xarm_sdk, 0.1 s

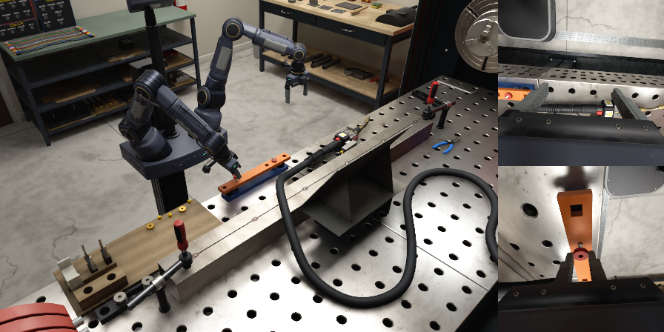R 418 39 953, 0 44 -90, -100 -1 0, 25. L 278 530 1099, 0 0 -100, 0 100 0, 110. Base. Camera 1516 -765 1988, -63 50 -59, 64 77 -2
right.set_servo_cartesian([417.8, 38.8, 952.9, -180.0, 26.0, -89.5])
right.set_gripper_position(191)
left.set_servo_cartesian([277.9, 530.5, 1099.1, -179.9, 0.2, 179.9])
left.set_gripper_position(850)
base.move(0.0, 0.0, 0.0)

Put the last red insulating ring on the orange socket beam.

right.set_servo_cartesian([418.1, 38.1, 949.6, -180.0, 25.9, -89.6])
right.set_gripper_position(4)
left.set_servo_cartesian([278.3, 530.4, 1098.7, -179.8, 0.2, 179.9])
base.move(0.0, 0.1, 0.0)
